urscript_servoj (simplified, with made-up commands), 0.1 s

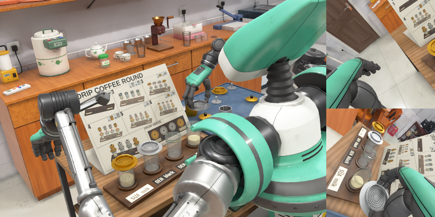R joints 101 58 -78 103 115 -72 -37, 488 -140 158, 0 -1 -100, 15 99 -1, 55, tips 15 12 125, 24 82 125, 6 82 125, -10 42 56, -22 42 51. L joints 114 114 -69 124 98 -85 11, 349 447 243, 0 0 -100, -100 1 0, 96, tips 15 12 123, 21 -106 124, 4 -106 125, -13 -107 122, -28 -104 102. Torso joints 200. Base. Camera -327 652 685, 72 -55 -43, -63 -77 -7
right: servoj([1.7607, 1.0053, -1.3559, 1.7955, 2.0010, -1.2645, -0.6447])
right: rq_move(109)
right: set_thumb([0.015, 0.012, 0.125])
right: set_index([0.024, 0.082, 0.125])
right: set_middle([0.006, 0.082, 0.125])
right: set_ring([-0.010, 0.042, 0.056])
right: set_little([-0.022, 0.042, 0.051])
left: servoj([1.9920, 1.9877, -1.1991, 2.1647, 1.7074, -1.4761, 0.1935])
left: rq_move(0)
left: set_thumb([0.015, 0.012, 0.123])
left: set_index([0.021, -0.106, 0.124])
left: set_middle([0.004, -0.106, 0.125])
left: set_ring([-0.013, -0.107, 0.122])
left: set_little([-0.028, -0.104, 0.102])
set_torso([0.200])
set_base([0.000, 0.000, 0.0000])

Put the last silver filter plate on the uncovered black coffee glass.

right: servoj([1.7534, 0.8831, -1.3584, 1.7985, 1.9998, -1.2471, -0.6331])
right: rq_move(148)
right: set_thumb([0.017, 0.038, 0.121])
right: set_index([0.023, 0.071, 0.125])
right: set_middle([0.006, 0.070, 0.123])
right: set_ring([-0.010, 0.043, 0.056])
left: servoj([1.9896, 1.9901, -1.2055, 2.1665, 1.7052, -1.4698, 0.1927])
set_torso([0.202])
set_base([0.000, 0.000, 0.0001])
